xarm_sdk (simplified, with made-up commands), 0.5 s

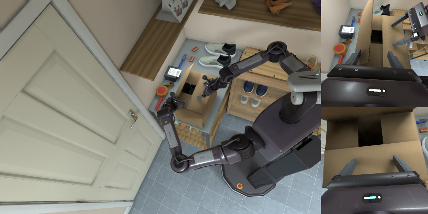R 572 87 1131, 53 32 -78, 51 -86 0, 110. L 582 257 1192, 39 -66 -64, -86 -51 0, 80. Base. Camera -22 481 2394, 47 -6 -88, -53 -82 -23
right.set_servo_cartesian([571.5, 86.6, 1130.7, -179.9, -38.4, 30.7])
right.set_gripper_position(849)
left.set_servo_cartesian([581.8, 256.6, 1192.4, 179.8, -49.9, -59.2])
left.set_gripper_position(618)
base.move(0.0, 0.0, 0.0)

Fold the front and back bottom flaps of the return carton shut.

right.set_servo_cartesian([572.0, 85.1, 1128.0, -180.0, -38.1, 30.6])
right.set_gripper_position(850)
left.set_servo_cartesian([561.6, 244.8, 1169.9, 179.7, -49.9, -59.3])
left.set_gripper_position(616)
base.move(-0.1, -0.2, 0.0)
